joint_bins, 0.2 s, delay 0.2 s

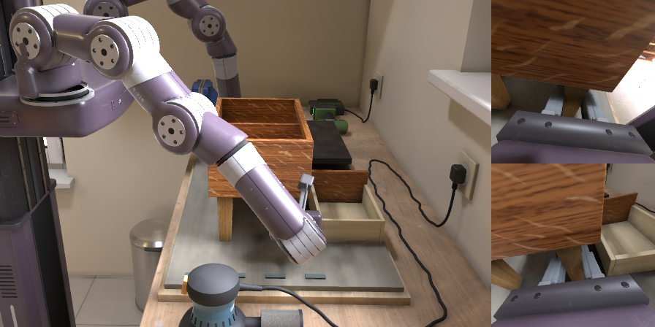R joints 24 92 31 13 -120 -92 -141, 507 -176 85, 1 95 -32, 100 -1 1, 32. L joints 15 59 64 50 -108 -75 -173, 372 58 89, -1 -96 -29, -100 1 -1, 33. Torso joints 907. Base. Camera 413 -1089 589, 0 92 -39, 100 1 1

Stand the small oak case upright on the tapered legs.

128 128 128 128 128 128 128 3 128 128 128 128 128 128 128 62 128 128 128 128
